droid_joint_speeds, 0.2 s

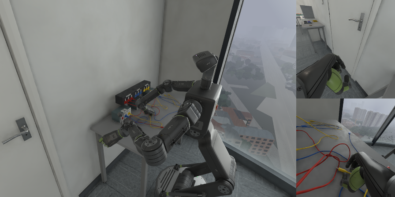R joints 80 3 -122 55 -90 99 22, 503 -171 776, 26 -31 -91, -77 -64 0, 7, tips 18 31 105, 18 63 107, 6 43 73, -10 40 65, -21 39 59. L joints 45 84 -67 122 19 -63 144, 477 427 911, 60 -22 -77, -34 -94 0, 12, tips 17 -28 106, 18 -66 108, 7 -44 74, -10 -41 66, -21 -39 60. Torso joints 409. Base. Camera -107 946 1609, 44 -77 -46, -86 -51 5

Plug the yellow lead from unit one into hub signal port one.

[-0.13, 0.07, -0.09, -0.07, -0.12, -0.17, -0.11, 0.91, 0.000, -0.008, 0.005, 0.000, 0.008, 0.005, -0.002, 0.000, 0.006, 0.000, 0.000, 0.000, 0.002, 0.000, 0.005, 0.00, 0.00, 0.00, 0.00, 0.00, 0.00, 0.00, 0.88, 0.000, 0.000, 0.000, 0.000, 0.000, 0.000, 0.000, 0.000, 0.000, 0.000, 0.000, 0.000, 0.000, 0.000, 0.000, 0.000, 0.000, 0.000, 0.00]
